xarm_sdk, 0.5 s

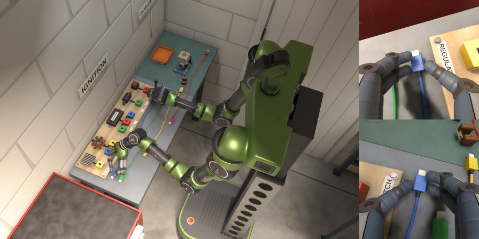R 575 -322 22, -1 -72 -69, -94 -22 25, 19, tips 0 -17 145, 12 19 147, -12 19 147. L 583 243 23, 1 72 -70, 94 -25 -24, 17, tips 0 16 144, 12 -18 146, -12 -18 146. Base. Camera 88 824 1631, 16 -52 -84, -92 -38 6
right.set_servo_cartesian([574.7, -322.5, 22.0, 160.4, -42.6, -63.4])
right.set_gripper_position(131)
right.move_thumb(0.0, -17.3, 144.8)
right.move_index(11.5, 19.2, 146.8)
right.move_middle(-11.5, 19.2, 146.8)
left.set_servo_cartesian([583.5, 243.4, 22.7, -160.8, -42.4, 61.7])
left.set_gripper_position(117)
left.move_thumb(0.0, 16.1, 144.3)
left.move_index(11.5, -18.4, 146.3)
left.move_middle(-11.5, -18.4, 146.3)
base.move(0.0, 0.0, 0.0)

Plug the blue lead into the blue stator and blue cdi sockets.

right.set_servo_cartesian([575.6, -322.7, 19.4, 160.1, -42.4, -63.2])
right.set_gripper_position(67)
right.move_thumb(0.0, -13.8, 145.6)
right.move_index(11.5, 13.2, 146.8)
right.move_middle(-11.5, 13.2, 146.8)
left.set_servo_cartesian([584.6, 243.6, 19.7, -160.5, -42.1, 61.4])
left.set_gripper_position(74)
left.move_thumb(0.0, 13.3, 145.2)
left.move_index(11.5, -14.4, 146.3)
left.move_middle(-11.5, -14.4, 146.3)
base.move(0.1, 0.0, 0.0)
